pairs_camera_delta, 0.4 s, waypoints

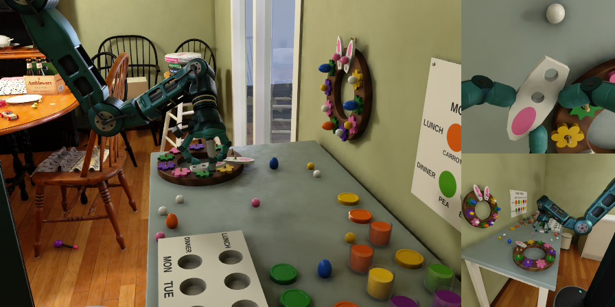R -58 37 1109, 2 93 37, -23 -35 91, 43, tips 0 -31 136, 25 15 136, -25 15 136. Base. Camera 521, -2 -93 -37

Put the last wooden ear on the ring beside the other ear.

position x=+0 y=+0 z=+0 grip=-15 thumb thumb_x=+0 thumb_y=+3 thumb_z=-1 index index_x=-1 index_y=-3 index_z=-1 middle middle_x=+0 middle_y=-2 middle_z=-1 | base forward=+0 left=+0 turn_left=+0.0
